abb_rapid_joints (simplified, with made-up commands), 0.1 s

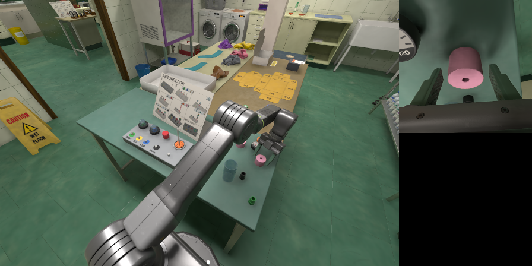R joints 97 75 32 2 97 5, -74 -633 37, 8 40 -91, -98 20 0, 65. Torso joints 472. Base. Head -52 45. Camera -121 -68 696, 44 -55 -71, -79 -62 0
MoveAbsJ [96.9,74.6,31.6,2.1,97.5,4.7], v10, fine, tool0;
g_MoveTo 64.8;
Set_torso [472.1];
Set_base [0.0,0.0,0.0];
Set_head [-52.0,45.1];

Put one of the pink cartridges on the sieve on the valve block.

g_MoveTo 42.8;
